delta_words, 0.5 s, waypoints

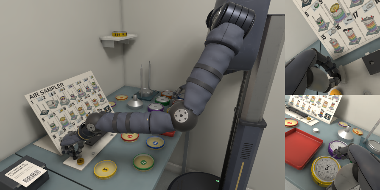R 242 485 1019, -21 92 -32, -95 -12 29, 96, tips 15 -12 123, 21 106 124, 4 106 125, -13 107 122, -28 104 102. L -291 537 627, -12 99 3, 96 13 -26, 6, tips 15 -35 125, 23 -57 125, 7 -56 126, -10 -40 66, -21 -39 60. Camera 572, 0 40 92, 100 1 0

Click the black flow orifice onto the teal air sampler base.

R left 1 down 1 tipaway 0t500500500i500500500m500500500r500500500 L down 1 tipaway 0 close 6t500491497i500504499m499504498r500500498l501500498
